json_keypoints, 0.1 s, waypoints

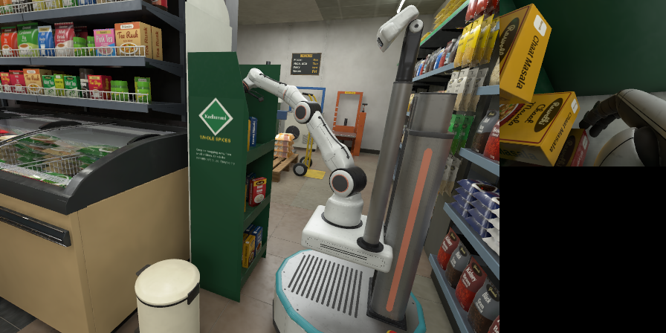R 783 -108 969, 65 1 -76, -3 100 -1, 119, tips 21 -4 177, 34 136 178, 9 137 178, -14 57 94, -31 55 85. Camera -14 1073 1093, 43 -86 -28, -89 -46 5
{"arm": {"points": [705.5, -109.7, 1060.2, 785.3, -177.3, 969.3, 780.5, -38.8, 967.7], "thumb": [21.3, -3.5, 176.8], "index": [33.8, 136.3, 178.2], "middle": [8.7, 136.5, 177.8], "ring": [-13.9, 56.8, 94.2], "little": [-30.6, 55.3, 84.5]}}

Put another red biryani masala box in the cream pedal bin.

{"arm": {"points": [703.6, -109.2, 1034.3, 785.1, -177.3, 945.3, 779.7, -39.0, 942.3], "thumb": [21.7, -3.5, 176.7], "index": [33.8, 136.4, 178.2], "middle": [8.7, 136.7, 177.8], "ring": [-14.1, 56.8, 93.3], "little": [-30.1, 55.7, 84.2]}}
